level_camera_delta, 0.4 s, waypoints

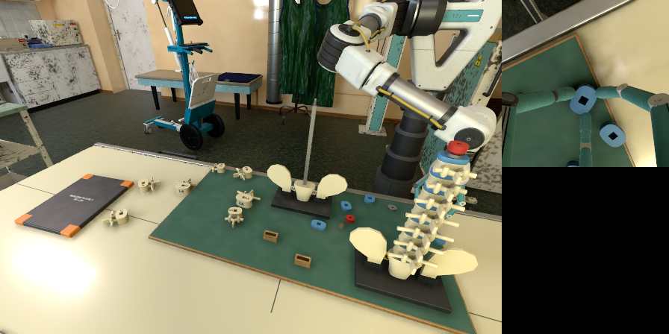R 506 503 533, 0 100 0, 28 0 -96, 31, tips 0 -22 199, 19 11 199, -19 12 199. Base. Camera 1253, 0 52 86, 100 1 0

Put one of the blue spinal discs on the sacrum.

R472452508500502500485t500507498i491495497m509494497 B500500500
